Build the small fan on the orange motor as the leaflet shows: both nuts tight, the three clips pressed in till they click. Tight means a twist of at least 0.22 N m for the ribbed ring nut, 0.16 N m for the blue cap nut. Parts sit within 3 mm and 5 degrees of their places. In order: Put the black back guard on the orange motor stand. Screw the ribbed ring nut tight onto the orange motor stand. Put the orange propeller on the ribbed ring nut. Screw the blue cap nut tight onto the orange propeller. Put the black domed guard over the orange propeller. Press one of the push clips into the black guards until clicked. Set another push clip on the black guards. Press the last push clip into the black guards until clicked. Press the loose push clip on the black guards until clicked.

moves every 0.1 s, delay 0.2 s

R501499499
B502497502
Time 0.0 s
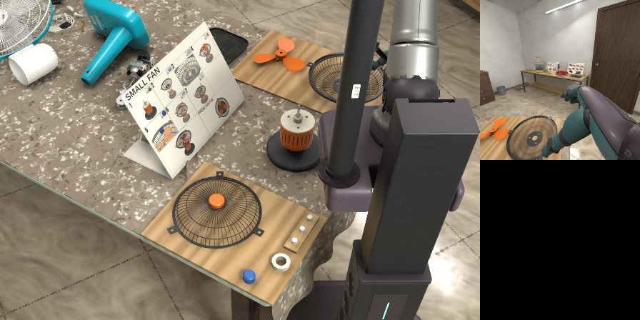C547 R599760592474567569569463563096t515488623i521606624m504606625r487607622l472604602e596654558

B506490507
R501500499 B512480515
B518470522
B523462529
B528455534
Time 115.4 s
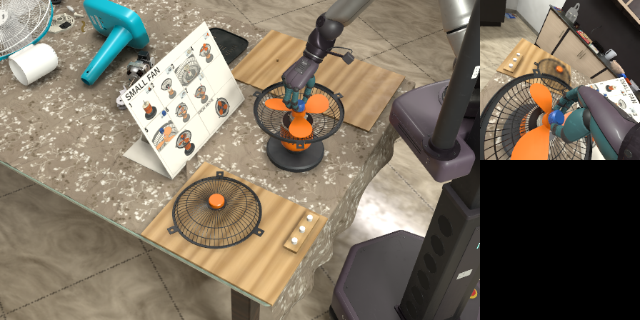C547 R542794580500600500424500435023t515526624i524563625m506564625r490540558l479541552e615672598

R501498498501561500500t504524493r500502499
R500498498500562501500
R500498498500563501500e462514495
R500498498501563500500
R500498498501562499500
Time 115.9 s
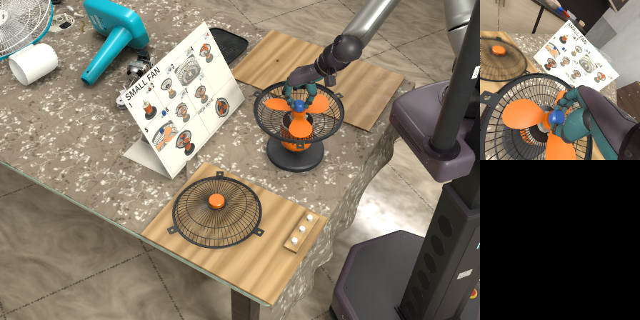C547 R542794580500600499406500535023t515527624i523564625m506565625r490542556l478542551e620678606

R500498498501562499500e451517480
R500498499501562499500
R500498499501563499500
R500498499500563499500
R500498499500563500500
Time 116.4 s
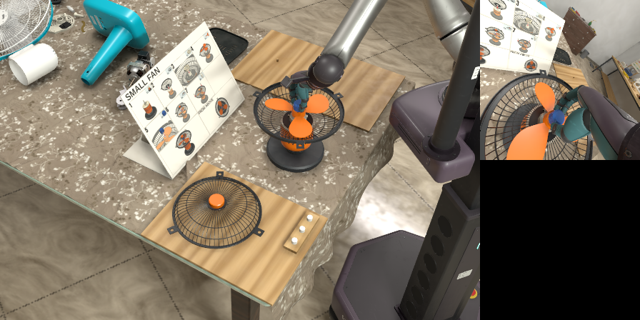C547 R542794580499600499477500597023t515527624i523564625m506565625r490542556l478542551e600685600

R500498499500562500500
R501498499500562499500
R502498499500563499500t506522493i499490497m500488495e488524505
R502499499499563500500
R503499498499563500500t511521493
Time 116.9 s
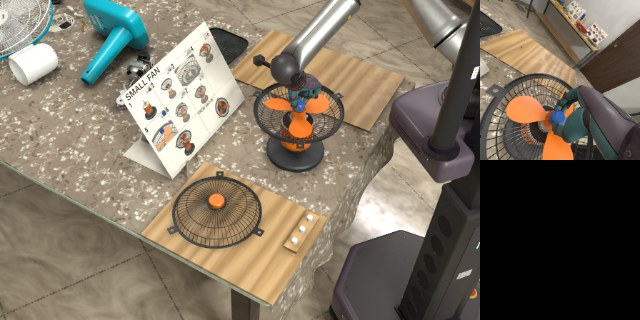C547 R542794580499600500560500580023t512527624i523564625m506567625r490542556l478542551e587694596

R503498498499557500500
R501498500500550500500t514522493e510514518
R501498501500540500500t517521493i497489496
R501498501500530501500
R501498504500519501500t520520494i497487496m499495498
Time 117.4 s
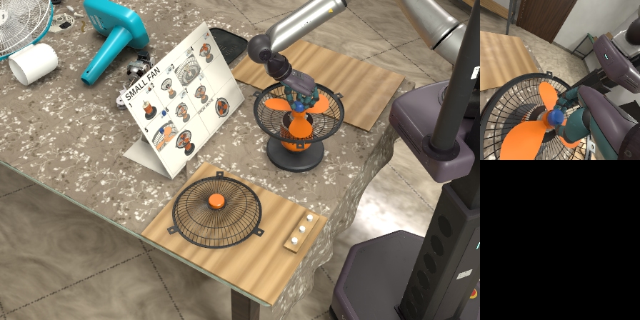C547 R542794580500600500600500499021t506529623i525564625m507565625r490542556l478542551e588702602

hold
hold
Ri497486495
hold
Rt512515495i497488496m500497499
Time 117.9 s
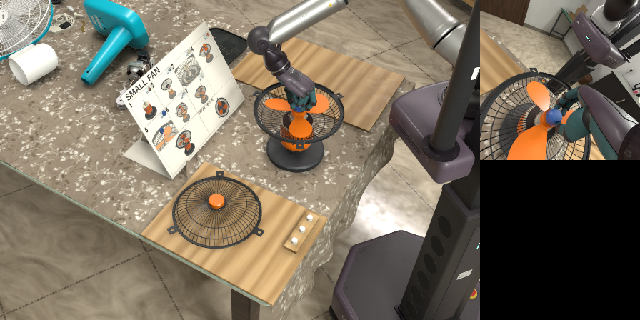C547 R542794578500600499593499464016t507532623i525565625m506561623r490542556l478542551e590704605

R502498505501500501500t506506499i499496499m500499500
R502498505501498501500t500499500i500501500m500501500
R501498505501493501500t502497500i500503500m500503500
R501498504501487501500t503495500i500505500m500505500
R501499503501476500500t508490501i500509500m500510500r500498503l500500502
R501500501501466500500t510490502i500506500m501510501r500498506l500499503
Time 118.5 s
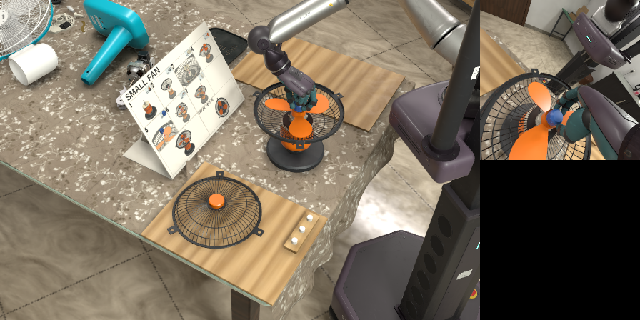C547 R542794579500600499594500467021t503529622i525566625m506563624r490542556l478542551e591703605

R501499499500464500500t509493502m501509501r500498506l500499503
R500499498500469501500t504499501i499500500m501502501r500500503l501498505
R501499499500477500500m500498500r500500502
R501499500501483500500r500500502l501499504
R501499500501490500500m500499500r500500502l500500502
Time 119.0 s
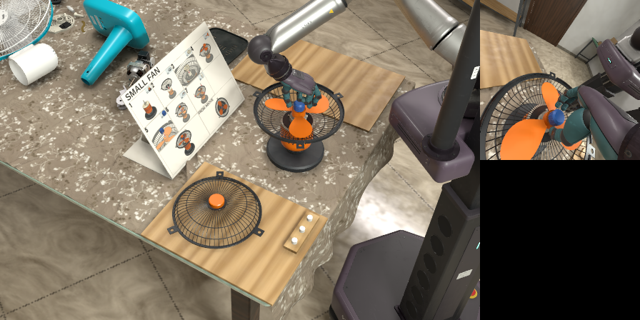C547 R542794580500600500599500510042t515518624i524574625m506576625r490540562l478540555e587702601

Rr500500502
R502499499500499500500r500500502l500500501
hold
hold
R501500500t500505500i500495500m500496500
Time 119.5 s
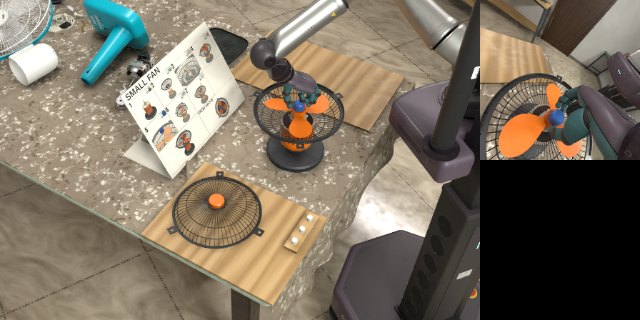C547 R542794580500600500597500526039t515520624i524574625m506573625r490540566l479539559e587701600

R501500500500501500500
R501500500500503500500t500505500i500495500m500495500
R501499499500506500500t500504500i500495500m500495500
R502499499500513501500t500504500i500495500m500495500
R502499500500521501500t500502500i500494500m499500500
R502499500500531500500t501508498i499496499m500497499r500500499l500500499
